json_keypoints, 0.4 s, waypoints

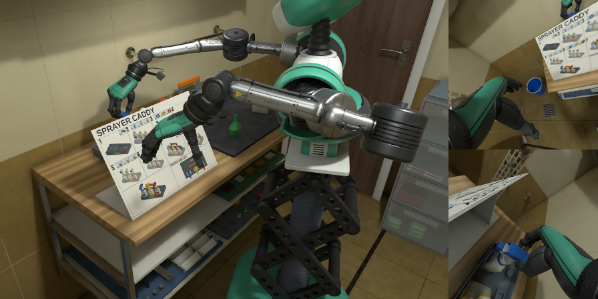R 668 35 200, 17 -4 -99, 37 93 3, 22, tips 15 26 125, 25 62 126, 6 63 125, -10 43 56, -22 41 51. L 301 437 335, -1 0 -100, -100 0 1, 96, tips 15 12 123, 21 -106 124, 4 -106 125, -12 -107 122, -28 -104 102. Base. Camera 22 1106 797, 20 -83 -52, -96 -26 4
{"right": {"points": [647.8, 39.2, 318.7, 660.1, 15.4, 199.9, 675.3, 54.2, 201.0], "thumb": [15.4, 25.8, 124.6], "index": [24.8, 61.8, 126.1], "middle": [6.3, 63.2, 124.9], "ring": [-10.0, 43.1, 55.6], "little": [-21.7, 41.4, 50.8]}, "left": {"points": [301.9, 437.2, 455.3, 243.1, 437.5, 335.7, 359.1, 437.2, 334.9], "thumb": [15.1, 12.0, 123.1], "index": [21.1, -105.7, 124.2], "middle": [4.0, -106.2, 125.3], "ring": [-12.5, -106.9, 121.5], "little": [-28.1, -104.4, 102.2]}, "base": [0.0, 0.0, 0.000]}

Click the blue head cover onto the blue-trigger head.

{"right": {"points": [648.2, 39.9, 303.3, 663.2, 23.0, 184.7, 673.0, 48.0, 185.4], "thumb": [17.3, 39.4, 121.4], "index": [23.2, 53.2, 123.4], "middle": [6.0, 58.2, 122.9], "ring": [-10.4, 42.7, 55.6], "little": [-21.2, 41.0, 51.2]}, "left": {"points": [301.9, 437.5, 455.2, 243.1, 437.8, 335.6, 359.1, 437.5, 334.8]}}
